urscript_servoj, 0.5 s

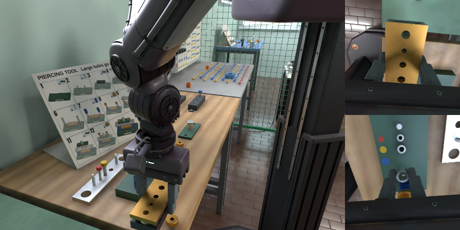R joints 70 16 -109 97 -68 -22 112, 349 -21 98, 0 0 -100, 85 -53 0, 20. L joints 82 42 -126 105 -51 -15 27, 380 202 87, 0 0 -100, 85 -53 0, 50. Torso joints 890. Base. Camera 422 571 427, -17 -90 -39, -98 19 0
servoj([1.2279, 0.2818, -1.9030, 1.6890, -1.1796, -0.3767, 1.9473]) # right
rq_move(208) # right
servoj([1.4387, 0.7382, -2.1965, 1.8248, -0.8876, -0.2659, 0.4719]) # left
rq_move(139) # left
set_torso([0.890])
set_base([0.000, 0.000, 0.0000])

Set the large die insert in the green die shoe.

servoj([1.1712, 0.2620, -1.9126, 1.6085, -1.1278, -0.4055, 1.8811]) # right
rq_move(255) # right
servoj([1.4479, 0.7436, -2.1936, 1.8363, -0.8970, -0.2649, 0.4771]) # left
rq_move(162) # left
set_torso([0.889])
